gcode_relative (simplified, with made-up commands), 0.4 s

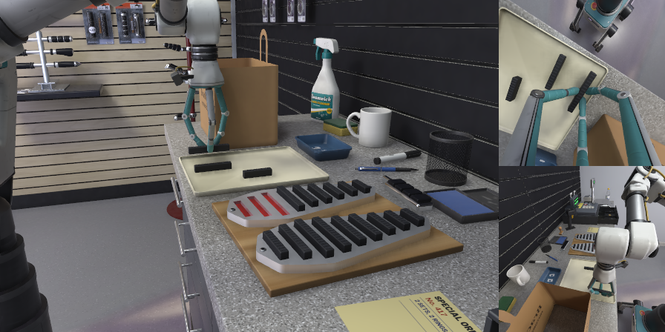R 471 130 40, 0 0 -100, -13 99 0, 13, tips 0 -12 199, 10 8 199, -11 8 199. Base. Camera 433 -833 323, 13 94 -33, 99 -14 -1

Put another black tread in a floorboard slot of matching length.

G91 G1 X21.1 Y-71.0 Z13.2 A-0.1 B0.1 C-19.1 S0.4
